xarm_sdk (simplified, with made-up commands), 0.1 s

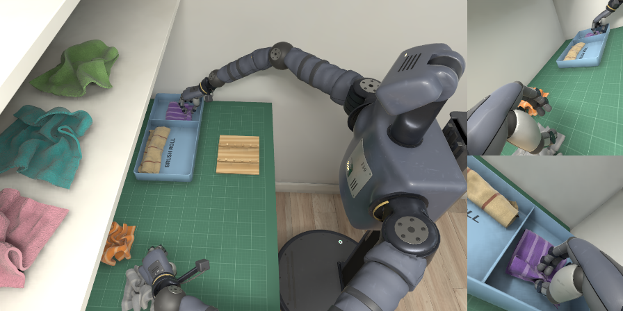R 679 -537 810, 15 -1 -99, 99 -4 15, 14, tips 15 33 125, 23 61 125, 6 61 126, -10 40 64, -22 40 57. L 628 202 928, -2 -35 -94, -69 68 -25, 29, tips 15 -25 124, 23 -69 125, 7 -70 125, -10 -40 66, -22 -39 59. Base. Camera 427 546 1840, 3 -63 -78, -100 -5 0
right.set_servo_cartesian([678.6, -537.4, 810.3, 171.1, 0.0, 87.5])
right.set_gripper_position(120)
right.move_thumb(14.8, 32.7, 124.5)
right.move_index(23.4, 61.3, 125.4)
right.move_middle(6.4, 61.3, 125.5)
right.move_ring(-9.8, 39.9, 64.5)
right.move_little(-21.7, 39.7, 56.7)
left.set_servo_cartesian([628.4, 202.2, 928.2, -165.3, -14.6, -138.7])
left.set_gripper_position(261)
left.move_thumb(14.8, -25.0, 123.9)
left.move_index(23.4, -69.4, 125.4)
left.move_middle(6.7, -69.5, 125.2)
left.move_ring(-9.8, -40.2, 66.2)
left.move_little(-21.7, -39.5, 59.0)
base.move(0.0, 0.0, 0.0)

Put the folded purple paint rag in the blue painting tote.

right.set_servo_cartesian([674.6, -536.7, 811.0, 171.5, 0.0, 87.3])
right.set_gripper_position(170)
right.move_thumb(14.8, 28.7, 124.5)
right.move_index(23.4, 64.3, 125.3)
right.move_middle(6.5, 65.3, 125.5)
right.move_ring(-9.9, 39.8, 65.7)
right.move_little(-21.3, 39.7, 58.2)
left.set_servo_cartesian([628.4, 202.3, 928.2, -165.3, -14.5, -138.7])
left.set_gripper_position(263)
left.move_thumb(14.9, -24.8, 123.9)
left.move_ring(-9.8, -40.1, 66.5)
left.move_little(-21.3, -39.6, 58.7)
base.move(-0.1, 0.0, 0.0)
